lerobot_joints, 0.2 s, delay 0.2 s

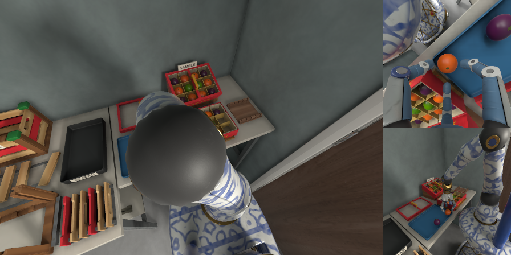R joints -101 21 -84 139 31 43 -32, 319 118 68, 1 0 -100, 90 43 0, 60, tips 0 -38 147, 33 19 147, -33 19 147. Torso joints 480. Base. Head -16 56. Camera 8 131 672, 54 -15 -83, -27 -96 0
{"j1.pos": -100.8, "j2.pos": 20.8, "j3.pos": -83.9, "j4.pos": 138.8, "j5.pos": 30.6, "j6.pos": 42.9, "j7.pos": -31.6, "grip.pos": 42, "thumb_x.pos": 0.0, "thumb_y.pos": -37.9, "thumb_z.pos": 146.7, "index_x.pos": 32.7, "index_y.pos": 18.8, "index_z.pos": 146.6, "middle_x.pos": -32.8, "middle_y.pos": 18.9, "middle_z.pos": 146.6, "t1.pos": 480.2, "forward.pos": 0.0, "left.pos": 0.0, "turn_left.pos": 0.0, "pan.pos": -15.9, "tilt.pos": 56.0}

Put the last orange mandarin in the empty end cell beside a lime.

{"j1.pos": -89.4, "j2.pos": 22.9, "j3.pos": -71.4, "j4.pos": 140.4, "j5.pos": 36.7, "j6.pos": 38.0, "j7.pos": -37.1, "grip.pos": 42, "thumb_x.pos": 0.0, "thumb_y.pos": -37.6, "thumb_z.pos": 146.7, "index_x.pos": 32.8, "index_y.pos": 18.8, "index_z.pos": 146.6, "middle_x.pos": -32.9, "middle_y.pos": 19.0, "middle_z.pos": 146.6, "t1.pos": 480.2, "forward.pos": 0.0, "left.pos": 0.0, "turn_left.pos": 0.0, "pan.pos": -15.9, "tilt.pos": 56.0}
